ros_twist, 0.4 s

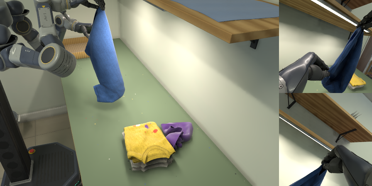R 489 -103 1326, 78 13 -61, 61 3 79, 0, tips 12 43 125, 20 51 126, 3 52 126, -13 47 122, -27 49 110. L 452 31 1131, 18 -83 -53, -96 -3 -29, 0, tips 15 -39 126, 22 -50 126, 3 -48 126, -13 -47 122, -28 -49 109. Base. Camera 359 -1138 1563, 24 79 -56, 96 -28 1

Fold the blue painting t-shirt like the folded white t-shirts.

right_twist: {linear: {x: 0.001, y: 0.001, z: 0.000}, angular: {x: 0.00, y: 0.00, z: 0.00}}
right_gripper: {position: 0.000}
right_thumb: {thumb_x: 0.000, thumb_y: 0.000, thumb_z: 0.000}
right_index: {index_x: 0.000, index_y: 0.000, index_z: 0.000}
right_middle: {middle_x: 0.000, middle_y: 0.000, middle_z: 0.000}
right_ring: {ring_x: 0.000, ring_y: 0.000, ring_z: 0.000}
right_little: {little_x: 0.000, little_y: 0.000, little_z: 0.000}
left_twist: {linear: {x: 0.003, y: 0.040, z: 0.048}, angular: {x: 0.25, y: -0.14, z: -0.13}}
left_gripper: {position: 0.000}
left_thumb: {thumb_x: 0.000, thumb_y: 0.000, thumb_z: 0.000}
left_index: {index_x: 0.000, index_y: 0.000, index_z: 0.000}
left_middle: {middle_x: 0.000, middle_y: 0.000, middle_z: 0.000}
left_ring: {ring_x: 0.000, ring_y: 0.000, ring_z: 0.000}
left_little: {little_x: 0.000, little_y: 0.000, little_z: 0.000}
cmd_vel: {linear: {x: 0.000, y: 0.000}, angular: {z: 0.000}}
